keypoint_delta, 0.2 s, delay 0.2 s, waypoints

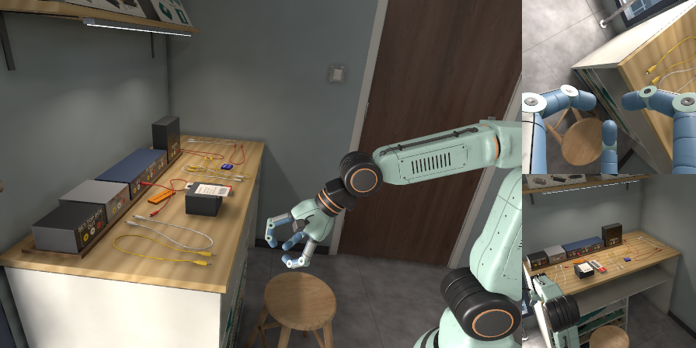R 74 430 577, -55 83 5, -34 -28 90, 32, tips 0 -24 133, 20 12 133, -21 12 133. Base. Camera 569, 3 39 92, 100 -7 0

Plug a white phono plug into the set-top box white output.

R498501499502501497499499505t500499500i501500500m500500500 B547513500
